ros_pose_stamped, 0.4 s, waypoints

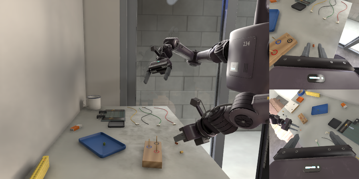R 461 -166 224, 36 66 -66, 73 -64 -24, 110. L 404 108 34, 36 -73 -59, -90 -44 0, 27. Camera 614 761 330, -5 -98 -17, -100 5 1
right_pose: {position: {x: 0.4614, y: -0.1657, z: 0.2237}, orientation: {x: -0.848, y: -0.332, z: -0.317, w: 0.264}}
right_gripper: {position: 0.1100}
left_pose: {position: {x: 0.4041, y: 0.1082, z: 0.0343}, orientation: {x: 0.757, y: -0.470, z: 0.385, w: 0.241}}
left_gripper: {position: 0.0273}

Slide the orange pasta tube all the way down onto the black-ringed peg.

right_pose: {position: {x: 0.4617, y: -0.1658, z: 0.2236}, orientation: {x: -0.848, y: -0.332, z: -0.317, w: 0.264}}
left_pose: {position: {x: 0.4104, y: 0.0960, z: 0.0142}, orientation: {x: 0.756, y: -0.470, z: 0.388, w: 0.239}}
left_gripper: {position: 0.0213}
